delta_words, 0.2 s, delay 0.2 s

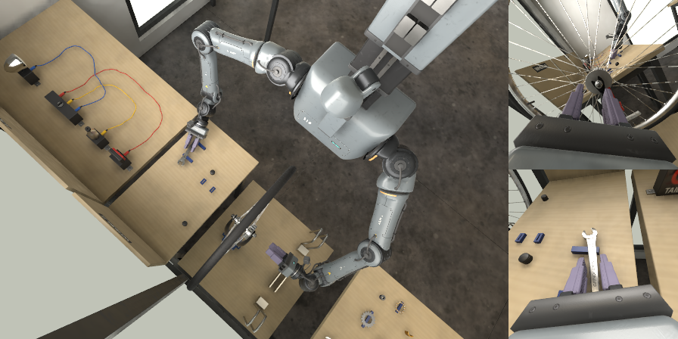R -152 1434 516, -37 57 -73, -89 0 45, 27. L 224 1333 37, -76 0 65, 43 75 50, 36. Base. Camera 1458, 11 95 28, 99 -11 0

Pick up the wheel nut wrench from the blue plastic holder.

R up 1 close 26 L right 0 tipaway 0 B500500500
